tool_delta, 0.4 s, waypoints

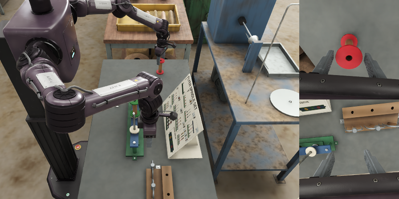R 12 813 577, 0 100 0, 1 0 -100, 62. L 96 1018 1371, 0 100 0, -46 0 -89, 65. Base. Camera 1124, 1 72 70, 100 -2 0

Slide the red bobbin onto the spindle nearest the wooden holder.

R500500500 L500501499500500500485 B500500500
